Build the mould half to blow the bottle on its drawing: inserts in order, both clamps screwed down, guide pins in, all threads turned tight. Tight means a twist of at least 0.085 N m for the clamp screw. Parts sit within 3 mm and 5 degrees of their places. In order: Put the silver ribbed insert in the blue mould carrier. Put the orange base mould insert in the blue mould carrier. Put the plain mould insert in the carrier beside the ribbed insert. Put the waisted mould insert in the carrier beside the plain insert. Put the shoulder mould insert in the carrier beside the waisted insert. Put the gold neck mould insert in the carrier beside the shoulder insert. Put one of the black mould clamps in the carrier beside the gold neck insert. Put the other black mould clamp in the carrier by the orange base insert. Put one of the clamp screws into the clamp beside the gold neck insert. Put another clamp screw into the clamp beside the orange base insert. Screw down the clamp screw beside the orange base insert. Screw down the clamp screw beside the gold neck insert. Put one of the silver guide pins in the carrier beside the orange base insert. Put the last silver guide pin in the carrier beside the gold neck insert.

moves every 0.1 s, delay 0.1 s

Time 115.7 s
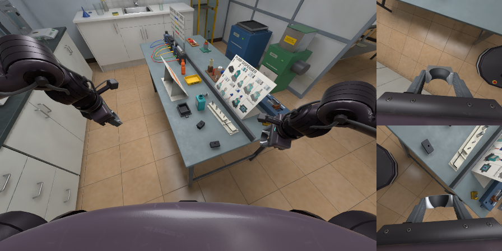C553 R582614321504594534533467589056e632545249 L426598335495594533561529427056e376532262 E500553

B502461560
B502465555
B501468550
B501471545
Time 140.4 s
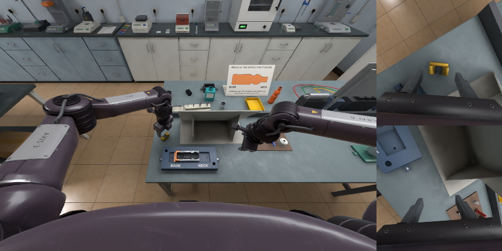C553 R570639330504594534533467588070e625544270 L464660359485598511557500582070e423563308 E500553

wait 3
R498499499 L498500499
hold
R498499499 L498499498
hold
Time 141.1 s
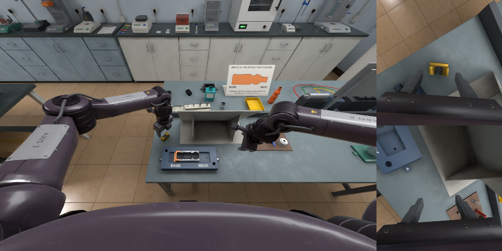C553 R569639330504594534533467588070e625544271 L464660359485598511557500582070e423563307 E500553

L499499499
L499501499
L499505499
L499511499500501500500
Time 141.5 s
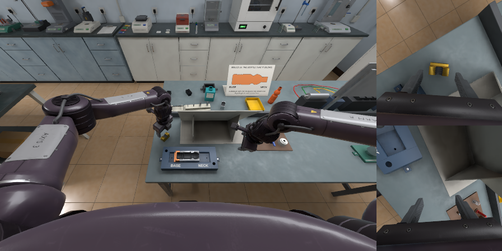C553 R569639330504594534533467588070e625544271 L464661359485598511557500582070e423564307 E500553

L499517499
L499521499501501500500e509508501
L500521499
L500517499
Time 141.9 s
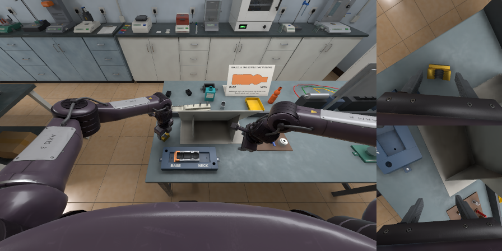C553 R569639330504594534533467588070e625544271 L464670359485598511559500581070e426567307 E500553

L499512499500500499500
L499507499
hold
hold
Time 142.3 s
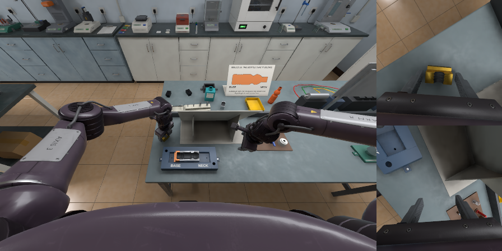C553 R569639330504594534533467588070e625544271 L464674359485598511559500581070e427569307 E500553

hold
L499499499
L499499499500500500460
L499500499500500500460
L499500499500500500460
L499499498
L499499498500500500460
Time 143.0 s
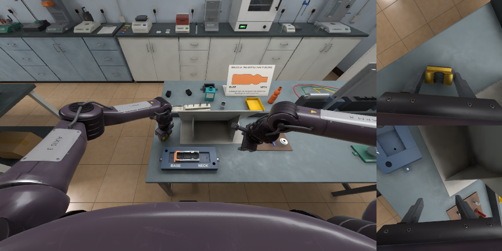C553 R569639330504594534533467588070e625544271 L464674359485598511559500581056e427569307 E500553

L500499499500500500490
L500498499500500500490
R499499498 L499496499500500500490
L499491499
R500498498 L500481499
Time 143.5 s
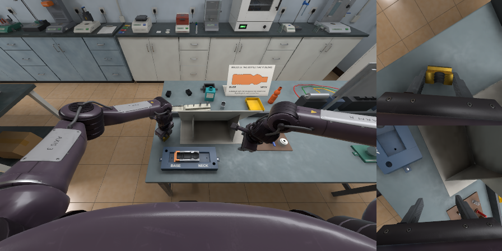C553 R569639330504594534533467588070e625544271 L464673359485598511559500581056e426569307 E500553

L500472498501501500500
L500460498500502500500
R499499498500500499500 L501451497499503500500
L504444496499505500500e495466503
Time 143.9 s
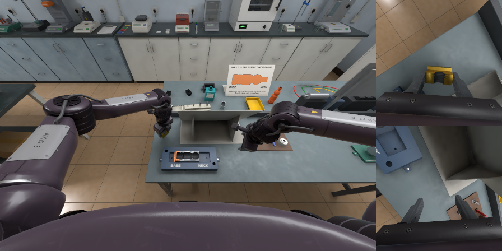C553 R569638330505594534533467588070e625544271 L464656359485598511561500579056e422561307 E500553

Re498499503 L506441495499507499500e499451503
L507439494498509499500e504440501
R500499498 L509439492498512500500e508440497
L513441490497516500500e507453494
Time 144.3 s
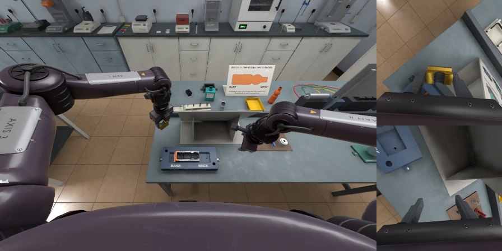C553 R569639329505594534533467588070e625544271 L468631356488599511572501570056e421536307 E500553

L515445488496520500500e505466493
L518457487497524499500e505477495
L521472485497527499500e507484497
L523492484496529499500e509494501
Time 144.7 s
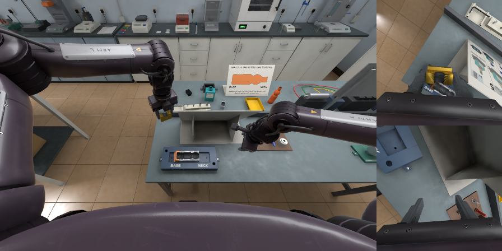C553 R569638330505594534533467588070e625544271 L476612351492599510592503540056e422525304 E500553

L525508484496531498500e510501504
L525519483497532498500e510506505
L524523482498531498500e511509506
L525525482499531497500e512509506
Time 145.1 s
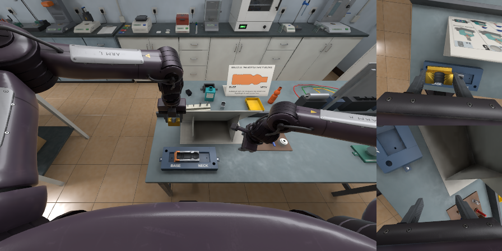C553 R569639330505594534533467588070e625544271 L487620344498600507600502492056e426527306 E500553

L525525483499531497500
L524525482500532498500
L525525482500532497500
L524525483500531497500
